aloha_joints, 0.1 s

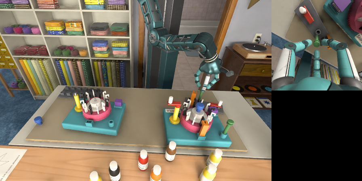R joints -97 24 82 34 -84 124, -41 457 124, 0 0 -100, 92 -40 0, 33, tips 0 -25 152, 22 13 153, -22 12 153. Torso joints 839. Base. Camera 570 830 559, -39 -70 -59, -87 49 0
[-1.701, 0.420, 1.430, 0.587, -1.464, 2.168, 0.23, 0.000, -0.025, 0.152, 0.022, 0.013, 0.153, -0.022, 0.012, 0.153, 0.839, 0.000, 0.000, 0.000]

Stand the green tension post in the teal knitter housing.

[-1.702, 0.416, 1.395, 0.590, -1.430, 2.145, 0.23, 0.000, -0.025, 0.152, 0.022, 0.012, 0.153, -0.022, 0.012, 0.153, 0.839, 0.000, 0.000, 0.000]
